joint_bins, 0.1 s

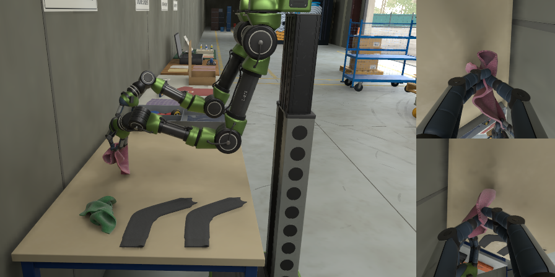R joints -6 18 101 29 -70 164, 640 -75 1047, 12 31 -94, -86 -44 -26, 0, tips 0 -9 144, 12 1 146, -12 2 145. L joints -2 9 98 40 -48 154, 653 99 1002, 34 -40 -85, 83 -29 47, 0, tips 0 7 145, 12 1 146, -12 -6 147. Torso joints 713. Base. Camera 254 1590 1556, 0 -95 -32, -100 -1 2

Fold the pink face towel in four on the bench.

130 129 130 127 124 128 1 128 128 128 128 128 128 128 128 128 127 133 132 122 116 133 0 128 128 128 128 128 128 128 128 128 128 128 128 128
